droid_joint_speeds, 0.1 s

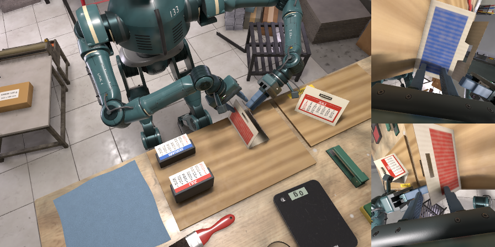R joints 70 4 -69 96 -115 72 -95, 425 174 106, 16 61 -78, 5 -79 -61, 48. L joints 55 80 -69 109 -44 48 -167, 424 234 60, 21 -82 -53, 9 -52 85, 32. Torso joints 293. Base. Camera 895 -174 908, -50 15 -85, 37 93 -5

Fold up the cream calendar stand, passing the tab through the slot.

[-0.19, 0.09, 0.09, 0.04, 0.09, -0.27, -0.12, 0.56, 0.00, 0.00, 0.00, 0.00, 0.00, 0.00, -0.01, 0.71, 0.000, 0.000, 0.000, 0.00]
